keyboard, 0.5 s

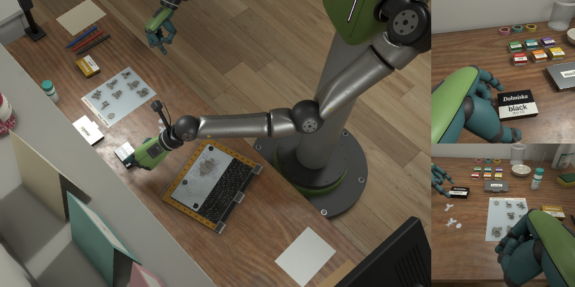R -133 1359 1084, 23 84 -50, -91 1 -41, 0, tips 21 44 80, 17 48 124, 6 44 74, -10 40 66, -22 38 59. L -209 1432 751, -42 83 36, 66 1 75, 48, tips 15 -3 125, 15 -89 126, 6 -43 74, -10 -40 66, -22 -39 60. Camera 1479, 2 88 48, 100 -2 0

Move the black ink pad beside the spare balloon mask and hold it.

L> a8 s20 i2 q1 j1 z4 thumb 0 3 -1 index 0 -4 -1
